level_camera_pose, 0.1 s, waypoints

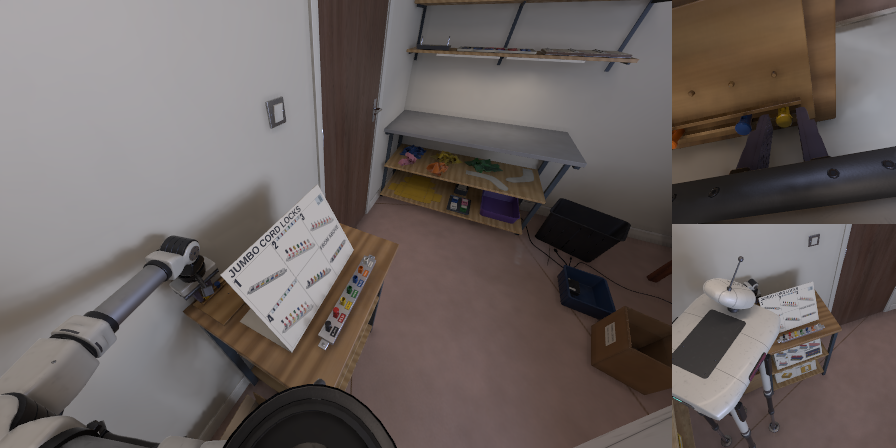R -414 637 389, -15 99 8, -47 0 -88, 28. Base. Camera 680, 0 66 75, 100 0 0
R397659347485599508453500412028 B500500500

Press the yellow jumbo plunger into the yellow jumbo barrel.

R397660347486599508453500412028
